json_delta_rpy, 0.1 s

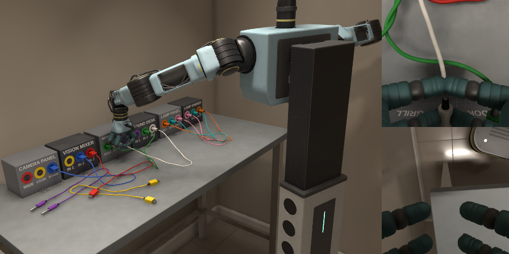R 327 -370 141, 0 0 -100, -25 97 0, 24, tips 19 -20 109, 19 20 109, -19 20 109, -19 -20 109. L 521 423 53, 3 1 -100, -30 95 0, 0, tips 19 4 107, 19 -6 107, -19 -10 106, -19 11 107. Base. Camera -850 922 641, 81 -49 -33, -53 -85 -4

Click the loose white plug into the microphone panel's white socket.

{"left": {"position": {"x": 2.9, "y": 0.9, "z": -0.1}}}
